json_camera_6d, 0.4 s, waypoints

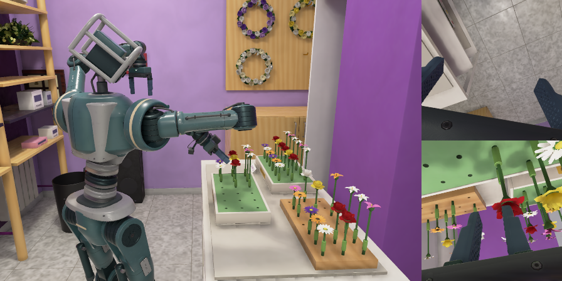R 67 81 1348, 71 67 21, -4 -27 96, 26. L -339 -235 1518, 0 96 26, -83 -14 54, 110. Base. Camera 639, 0 -96 -26
{"right": {"position": [0.067, 0.081, 1.348], "rotation": [-0.699, 0.696, 0.164, -0.038, -0.266, 0.963], "gripper": 0.026}, "left": {"position": [-0.339, -0.235, 1.518], "rotation": [-0.560, 0.221, -0.798, -0.828, -0.144, 0.541], "gripper": 0.110}, "base": [0.000, 0.000, 0.000]}

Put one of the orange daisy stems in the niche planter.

{"right": {"position": [0.166, 0.122, 1.253], "rotation": [-0.746, 0.648, 0.150, -0.031, -0.259, 0.965], "gripper": 0.026}, "left": {"position": [-0.339, -0.234, 1.518], "rotation": [-0.560, 0.221, -0.798, -0.828, -0.145, 0.541], "gripper": 0.110}, "base": [0.000, 0.000, 0.000]}
